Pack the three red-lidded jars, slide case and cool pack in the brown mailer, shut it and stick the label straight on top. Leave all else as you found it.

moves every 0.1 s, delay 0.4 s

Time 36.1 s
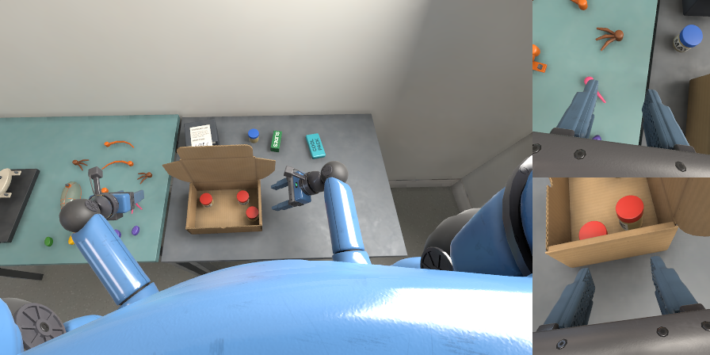C564 R510704334431572503504500600077e553651253 L400689328502583555600500496051e449651234

R537497550499534498500 L562507496499529501500
R537497550500535498500 L562507496499529500500
R538497550500535498500 L562507496498529500500
R538497549499535498500 L561506496498529501500
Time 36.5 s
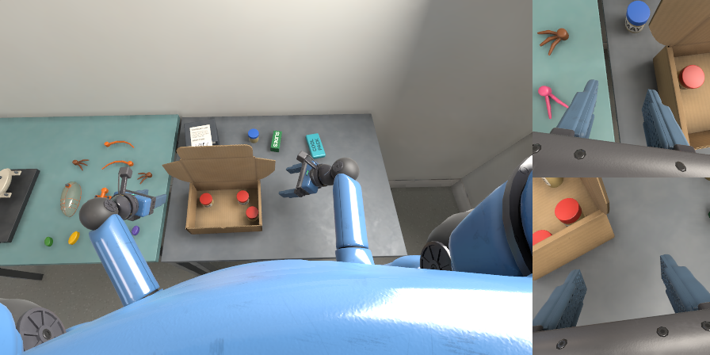C564 R522703350438574527541502591085e552651255 L421692327518584551593502464051e451651229

R539497549499535498500 L561506496499529501500
R537499546499533498500 L561507495499529500500
R529505537500526499500 L560507495498530500500
R519512528500518499500 L559506496498529500500
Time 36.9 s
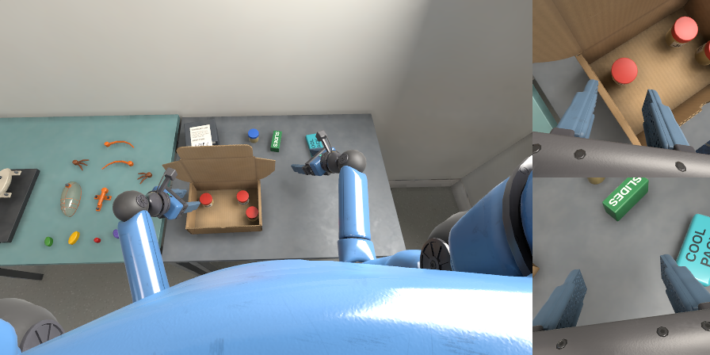C564 R539702372461576553581501558085e553651262 L448695326536586537569502428051e449651228

R509515516500509499500 L554505496499526500500
R502513507500503499500 L547504495499523500500
R500508501 L534503496499517500500
L520502498499510500500
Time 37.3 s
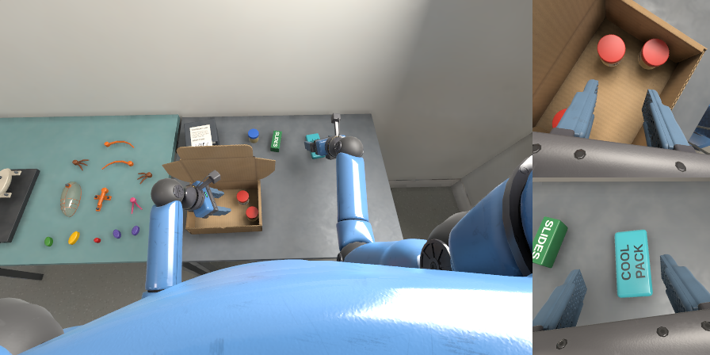C564 R551704388485577563597501522085e554650273 L474698324546587516532501405051e446651234

L509500499500505500500
L503500500
hold
hold
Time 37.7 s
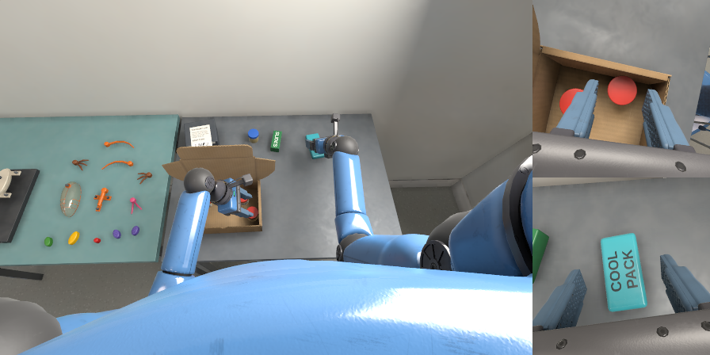C564 R552708390487577563598500520085e554650275 L490700322548588502505500400051e447651242

R499503502 L500504500
R499507504 L501510499
R499511505 L501519498
R499514505 L501525498
R498517506 L500524498
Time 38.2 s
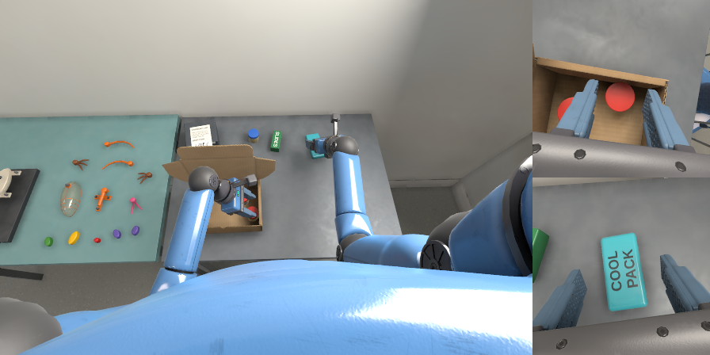C564 R552708391487577563598500520085e554650275 L491701322548588502505500400051e447651242

R498518508500501500500 L500520499
R499515507 L500516500
R499511504 L500511500
R499505502 L500505500
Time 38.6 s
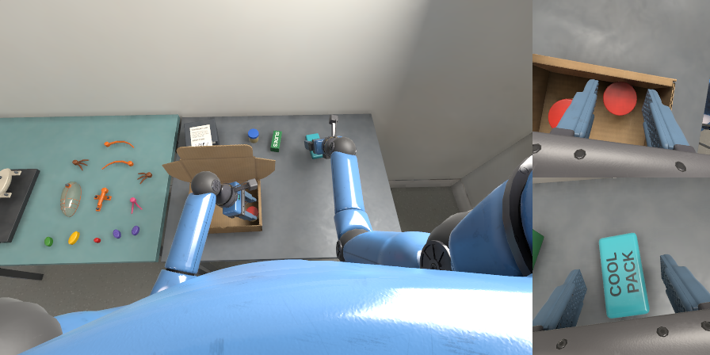C564 R551715393487577563598500520085e554649279 L491710321548588502505500400051e447651242

R500501500
hold
R500500499500500500463 L500500500500500499484
R500500500 L500500500
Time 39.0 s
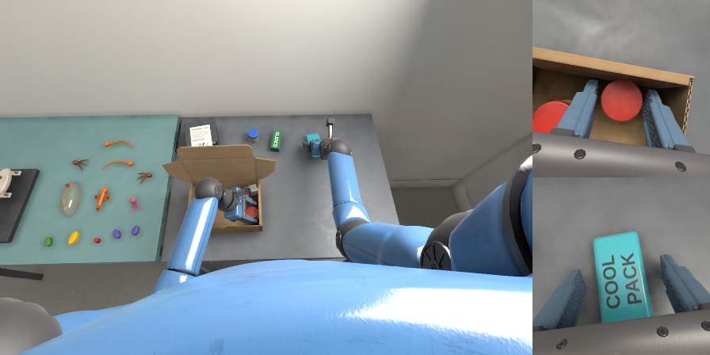C564 R551720395488577563598500519085e554647283 L491715321548588502505500400051e447651242

hold
hold
hold
hold
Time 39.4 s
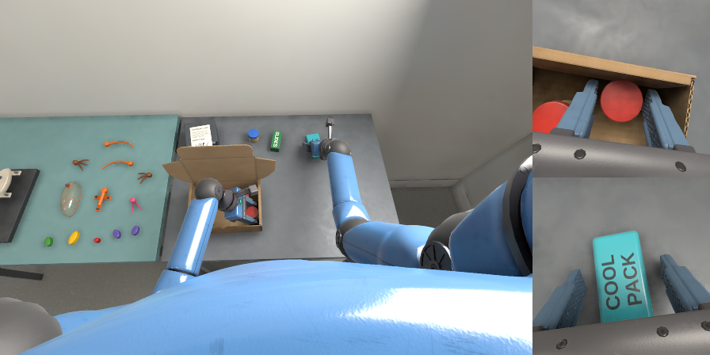C564 R551720395488577563598500519085e554647283 L491715321549587502505500400051e447651242

hold
L500499500500500500490
L499499500
R500499500500500500490 L496498499
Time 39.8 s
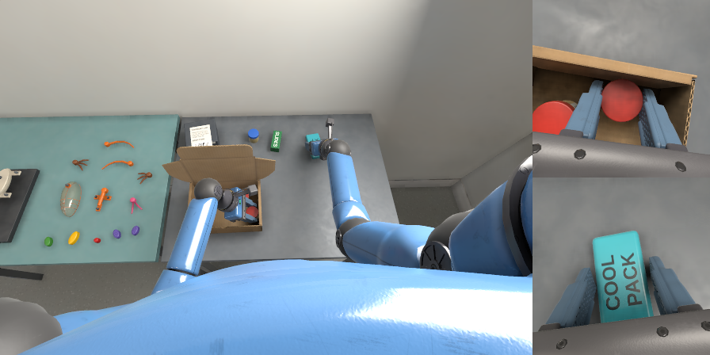C564 R551720395488577563598500519055e554647283 L491715321549587502505500400042e447651242

L493497498
L492499497
L492502497500500500510
L495502498
hold
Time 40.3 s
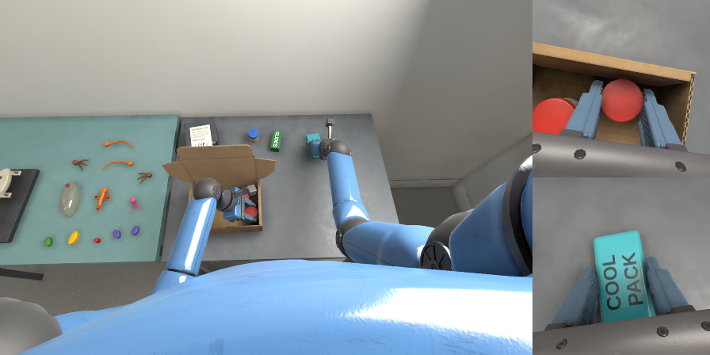C564 R551720395488577563598500519054e554647283 L489714321549587502505500400041e447651241

hold
hold
hold
R500492500 L499493500
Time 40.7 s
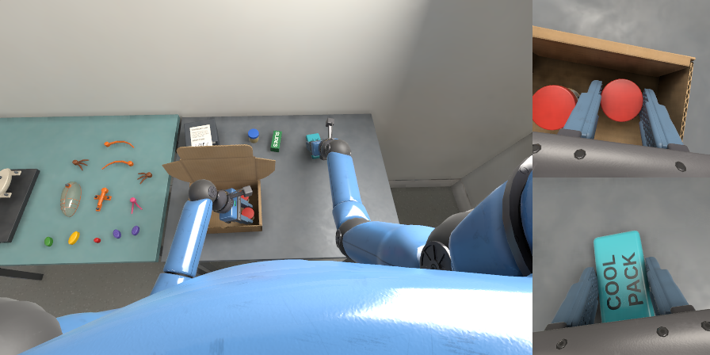C564 R551720395488577563598500519054e554647283 L487715320549587502505500400051e447651241

R500482499 L499485500
R498469496500499500500 L498472500
R495460490500496500500 L495462500500498500500
R488461475500491500500 L481462502500491500500
R481469459500485500500 L466469504500483500500
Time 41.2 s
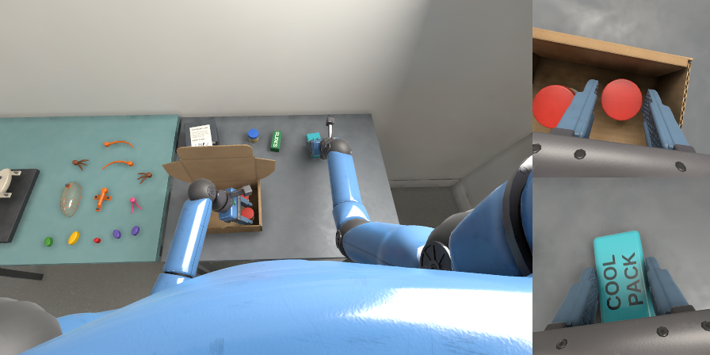C564 R551714395488577563598500519054e554648282 L487711320549587502505500400051e447651240

R475479448500481500500 L452480505501476499500
R472487442500479500500 L444490507501472499500
R472492439500478501500 L441495508501470499500
R474494439500478501500 L440496508502470499500
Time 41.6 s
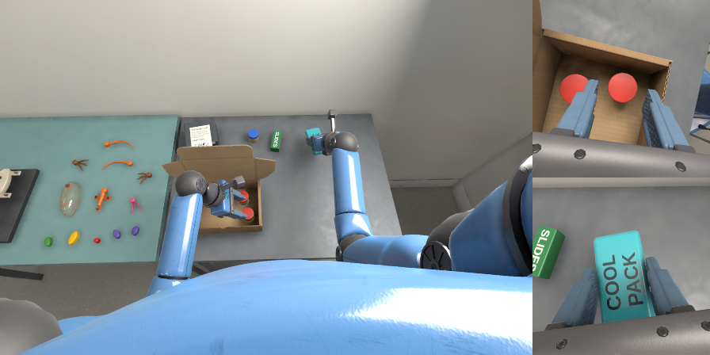C564 R545699382478577560594500535054e553650269 L476696322548587512523501403051e446651236

R478496438500478500500 L439496508502470499500
R480498439500478500500 L439496508501469499500
R469500447500477501500 L438496508501469500500
R454501459500476501500 L438496507501470500500
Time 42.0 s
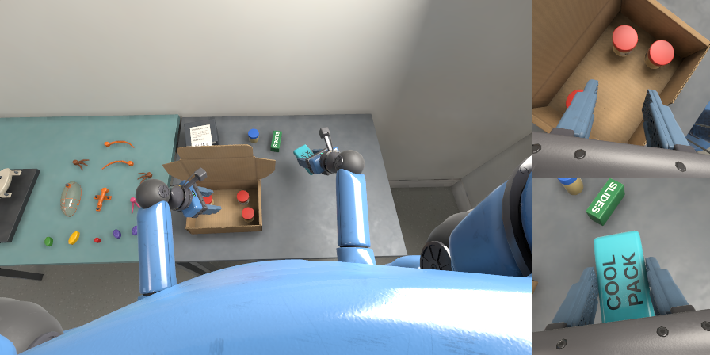C564 R535696359462577551580500559054e552651249 L454693325542586531558501418051e448651229

R443501471500476500500 L437496507501469499500
R438501480499477500500 L438496507501469499500
R435500484499478501500 L443496506501472500500
R436500484500478501500 L450496505501476500500
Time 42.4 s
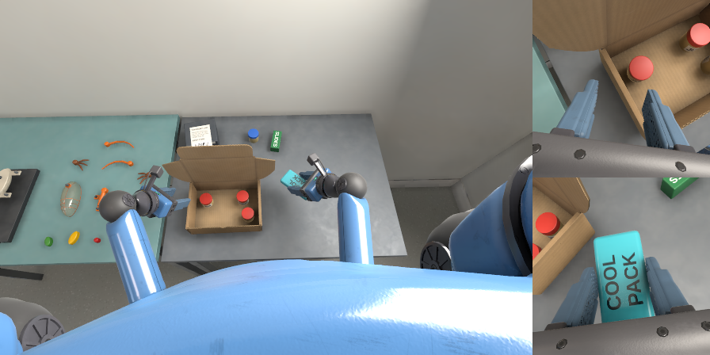C564 R521695337447577536556499583054e553649236 L427691328525584548588501452051e450651230

R436500483500478501500 L464498503501482500500
R437500483500479501500 L478499501501489501500
R441500484500480500500 L490499500500495501500
R448500485500482500500
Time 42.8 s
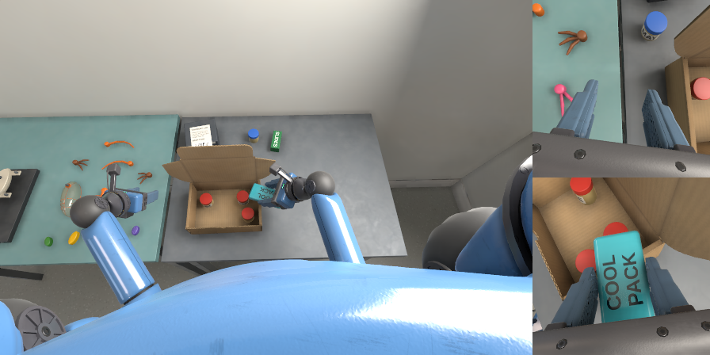C564 R490695327438577514522499598054e557650243 L401689330504583556600499495051e448651235

R462499489499487501500 L500500501500500500500
R476499494499492501500
R489500497500496500500
hold
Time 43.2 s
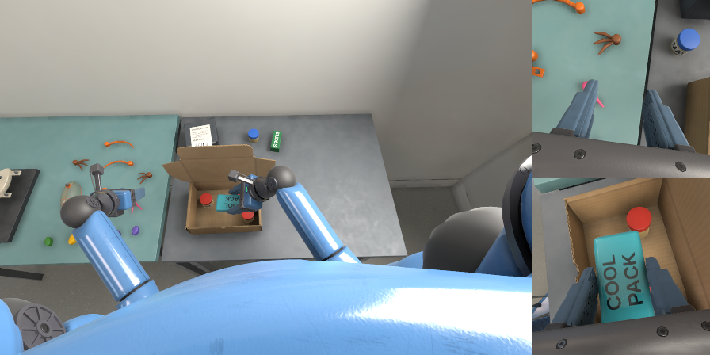C564 R469695322436577498496499600054e552651257 L397689330499583556600500502051e447651236

hold
hold
R499507501
R499517501
